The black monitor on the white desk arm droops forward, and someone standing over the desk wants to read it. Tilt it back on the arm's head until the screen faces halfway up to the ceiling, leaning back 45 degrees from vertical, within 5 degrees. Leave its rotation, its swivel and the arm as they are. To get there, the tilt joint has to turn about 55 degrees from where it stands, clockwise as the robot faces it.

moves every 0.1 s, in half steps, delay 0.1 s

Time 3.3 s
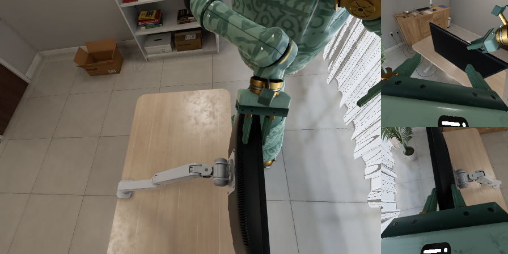C561 R519623300481577439402482508033e491583395 L578601296422542453452510587110e650639348

hold
R498496501500500496500
R494492501499500491500
R487488501498500485500
R478482502497500479500
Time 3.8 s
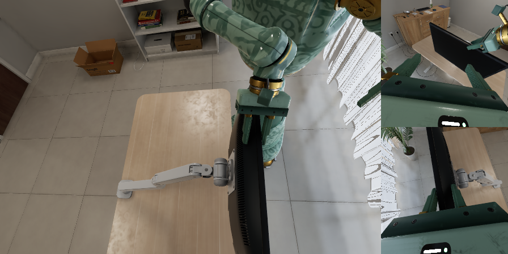C561 R518623300483577439402485508033e489584396 L578601296422542453452510587110e650639348

R472480503495500473500
R463478504496500465500
R458478504496500463500
R455480503495502461500
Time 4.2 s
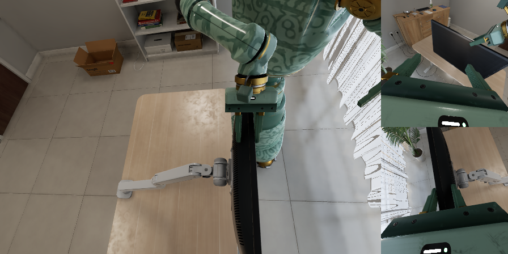C561 R514619300495578438400500508033e483585398 L578601296422542453452510587110e650639348

R454484505496502463500
R453488503496502463500
R451492504497502460500
R448496503497502460500
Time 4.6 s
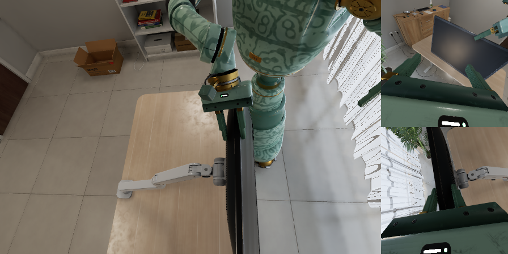C561 R505615301517575436404527507033e472592404 L579601296422542453452510587110e650639348

R448500503498502462500
R448504503498502462500
R448508503498504462500
R446510504498504462500
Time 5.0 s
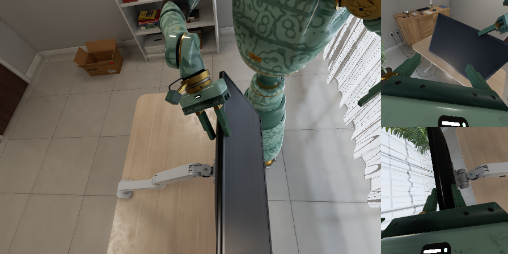C561 R497614302535566434414551506033e468598408 L579601297422542453452510587110e650639348

R451514504498502466500
R457516502499502471500
R466516502500502477500
R472516500501502483500
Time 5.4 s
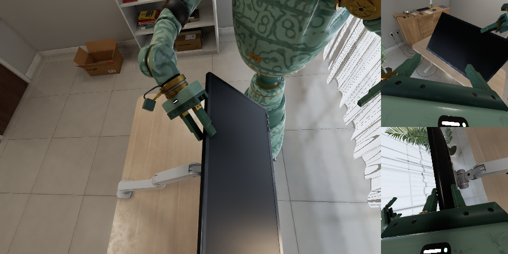C561 R489615303548556433427569505032e467603410 L579601297422542453452510587110e650639348

R481514500503502489500
hold
hold
R493512500503502498523
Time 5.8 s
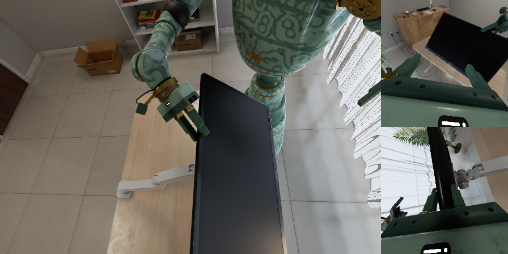C561 R487615303552553433432573504032e467603410 L579601297422542453452510587110e650639348

hold
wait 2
R493510500502502499500
hold
R497504499502502499500
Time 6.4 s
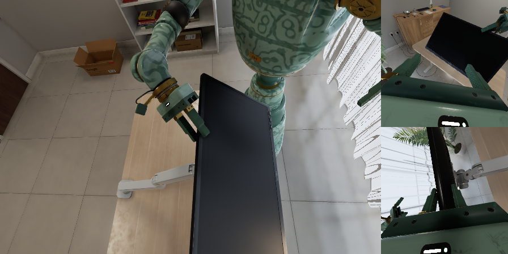C561 R486616303552553433432573505055e467604410 L578601296422542453452510587110e650639348

hold
R504498502500500500528
R496492509
R483484522500500500528
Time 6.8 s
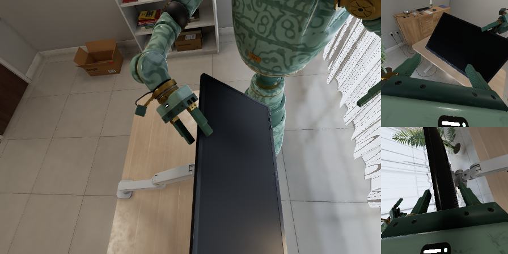C561 R486616303552553433432573505083e466604410 L578601297422542453452510587110e650639348

R468470540
R459458555
R455452562
R454452560e460492543
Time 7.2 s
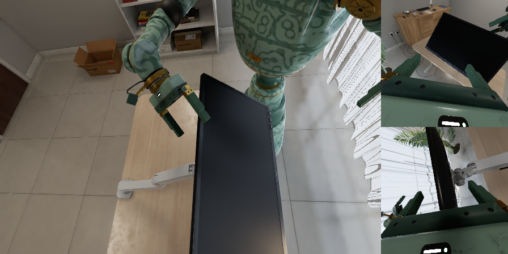C561 R479610311551553432432573506110e458603419 L578601296422542453452510587110e650639348

R463460548
R472470535
R485480521
R495492510
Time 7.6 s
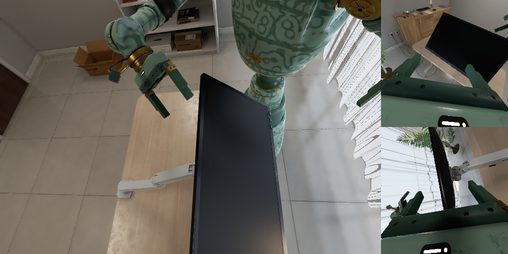C561 R472602321551553432432573506110e453602424 L578601296422542453452510587110e650639348

hold
hold
hold
hold
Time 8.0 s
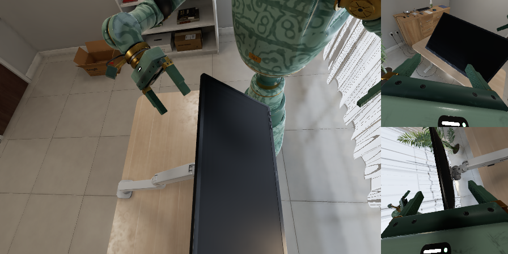C561 R472602321551553433432573506110e453601424 L578601296422542453452510587110e650639348

hold
hold
hold
hold
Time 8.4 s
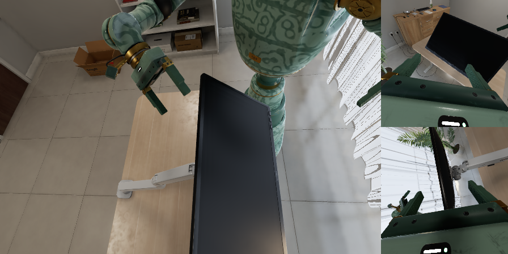C561 R472602321551553433432573506110e453601424 L578601296422542453452510587110e650639348

hold
hold
hold
hold
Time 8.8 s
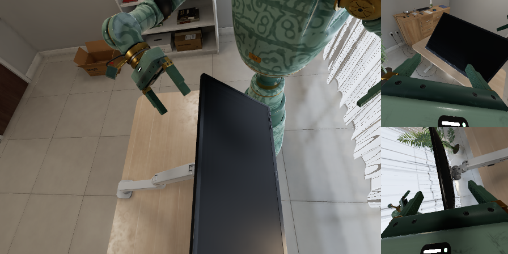C561 R472602321551553433432573506110e453601424 L578601296422542453452510587110e650639348

done
